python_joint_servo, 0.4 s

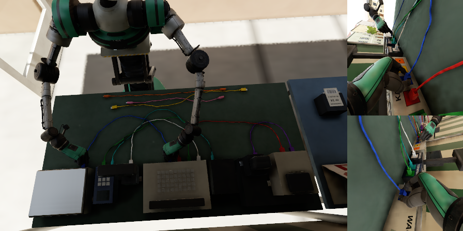R joints 47 37 -39 67 85 -48 -96, 654 -233 46, 61 -5 -79, 11 99 3, 4, tips 17 35 124, 17 62 127, 6 45 62, -10 43 56, -22 42 51. L joints 68 39 -74 54 124 -45 -120, 666 215 45, 61 -8 -78, 9 100 -3, 3, tips 17 -35 123, 16 -62 126, 7 -45 63, -10 -43 56, -22 -42 51. Torso joints 288. Base. Camera 846 239 1099, -37 1 -93, 7 100 -2
right.servo_j([0.825, 0.649, -0.685, 1.172, 1.480, -0.843, -1.682])
right.gripper.move(0.004)
right.move_thumb(0.017, 0.035, 0.124)
right.move_index(0.017, 0.062, 0.127)
right.move_middle(0.006, 0.045, 0.062)
right.move_ring(-0.010, 0.043, 0.056)
right.move_little(-0.022, 0.042, 0.051)
left.servo_j([1.184, 0.678, -1.297, 0.936, 2.165, -0.785, -2.099])
left.gripper.move(0.003)
left.move_thumb(0.017, -0.035, 0.123)
left.move_index(0.016, -0.062, 0.126)
left.move_middle(0.007, -0.045, 0.063)
left.move_ring(-0.010, -0.043, 0.056)
left.move_little(-0.022, -0.042, 0.051)
torso.move(0.288)
base.move(0.000, 0.000, 0.000)

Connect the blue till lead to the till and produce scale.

right.servo_j([0.849, 0.617, -0.669, 1.090, 1.529, -0.877, -1.794])
right.gripper.move(0.000)
right.move_thumb(0.020, 0.066, 0.110)
right.move_index(0.021, 0.028, 0.110)
right.move_ring(-0.011, 0.043, 0.056)
right.move_little(-0.021, 0.042, 0.051)
left.servo_j([1.180, 0.669, -1.300, 0.930, 2.141, -0.729, -2.057])
left.gripper.move(0.000)
left.move_thumb(0.019, -0.063, 0.111)
left.move_index(0.021, -0.030, 0.111)
left.move_ring(-0.010, -0.044, 0.055)
